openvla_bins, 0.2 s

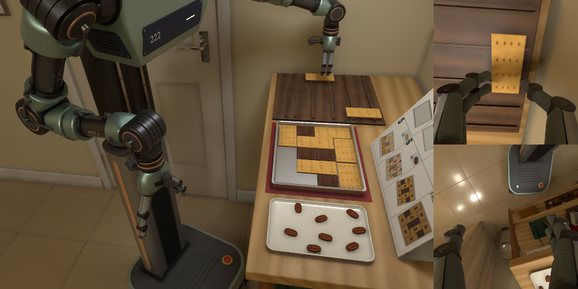R -132 158 827, 6 78 62, 51 -56 65, 126, tips 0 -75 146, 12 74 147, -12 74 147. L 450 -316 1422, 6 78 62, 18 -62 76, 46, tips 0 32 145, 12 -31 146, -12 -30 146. Base. Camera 728, -6 -78 -62

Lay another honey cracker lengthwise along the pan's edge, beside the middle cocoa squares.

128 128 128 128 128 128 255 128 128 128 128 128 128 128 128 128 128 128 128 128 129 129 93 128 128 128 128 128 128 128 128 128 128 128 128
